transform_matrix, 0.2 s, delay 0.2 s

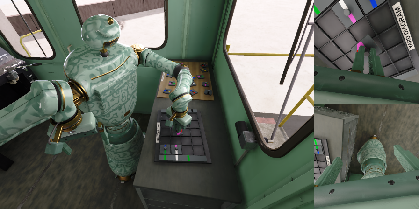R 363 -341 250, 0 1 -100, -64 -77 0, 110. L 525 -12 74, -1 0 -100, -97 25 1, 11. Base. Camera 707 -410 662, -43 58 -69, 83 56 -5
right matrix: 0.769 -0.640 -0.003 0.363 -0.640 -0.769 0.009 -0.341 -0.008 -0.005 -1.000 0.250; gripper: 0.110
left matrix: -0.252 -0.968 -0.014 0.525 -0.968 0.252 -0.002 -0.012 0.006 0.013 -1.000 0.074; gripper: 0.011
base: 0.000 0.000 0.000

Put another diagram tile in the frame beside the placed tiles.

right matrix: 0.769 -0.639 -0.003 0.363 -0.639 -0.769 0.010 -0.340 -0.009 -0.006 -1.000 0.251
left matrix: -0.385 -0.923 -0.010 0.533 -0.923 0.385 -0.002 -0.038 0.006 0.008 -1.000 0.055; gripper: 0.000
